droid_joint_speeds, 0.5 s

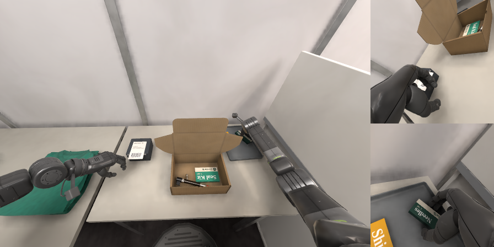R joints 40 31 -26 62 9 -69 69, 603 -435 22, 12 8 -99, 56 -83 0, 52, tips 15 13 124, 24 80 125, 6 81 126, -10 40 66, -21 39 59. L joints 46 85 -71 124 84 -25 -15, 361 268 122, 12 -13 -98, -67 72 -17, 26, tips 15 -26 124, 24 -67 125, 6 -67 125, -10 -40 66, -22 -39 59. Torso joints 346. Base. Camera 80 -6 644, 73 -6 -68, -8 -100 0

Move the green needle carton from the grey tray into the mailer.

[-0.01, -0.01, 0.00, -0.01, -0.01, 0.02, 0.01, 0.55, 0.000, 0.010, 0.000, 0.000, -0.010, 0.000, 0.000, -0.013, -0.002, 0.000, 0.000, 0.000, 0.000, 0.000, 0.000, 0.00, 0.00, 0.00, 0.00, 0.00, 0.00, 0.00, 0.73, 0.000, 0.000, 0.000, 0.000, 0.000, 0.000, 0.000, 0.000, 0.000, 0.000, 0.000, 0.000, 0.000, 0.000, 0.000, 0.000, 0.000, 0.000, 0.000]
